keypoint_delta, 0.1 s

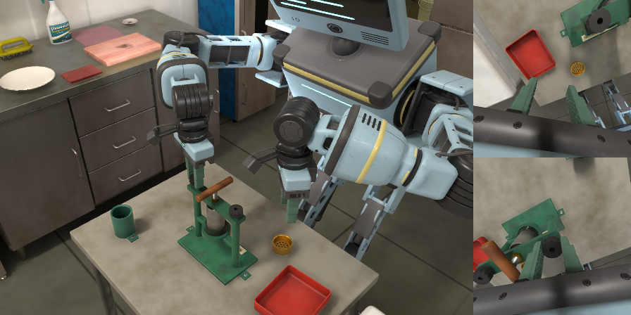R -94 659 799, 0 100 0, -50 -1 87, 28. L 109 624 662, 0 100 0, -9 0 100, 47. Base. Camera 857, 0 60 80, 100 0 0

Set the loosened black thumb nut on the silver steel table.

R501498499493500531506500472 L500500500 B500500500
